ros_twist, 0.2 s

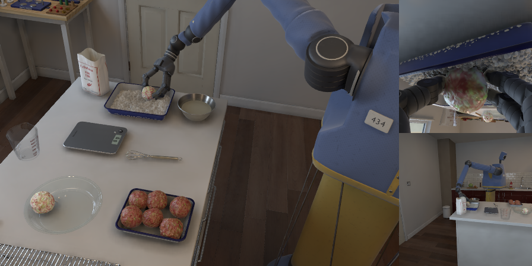R -50 -1013 948, 71 -7 -70, 8 100 -1, 51, tips 0 -37 177, 15 35 178, -15 38 178. Base. Camera 1088 -60 1890, -67 -40 -62, -55 83 6

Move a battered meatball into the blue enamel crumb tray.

twist: {linear: {x: -0.017, y: 0.005, z: -0.005}, angular: {x: -0.02, y: -0.15, z: -0.03}}
gripper: {position: 0.037}
thumb: {thumb_x: 0.000, thumb_y: 0.000, thumb_z: 0.000}
index: {index_x: 0.000, index_y: 0.000, index_z: 0.000}
middle: {middle_x: 0.000, middle_y: 0.000, middle_z: 0.000}
cmd_vel: {linear: {x: 0.000, y: 0.000}, angular: {z: 0.00}}
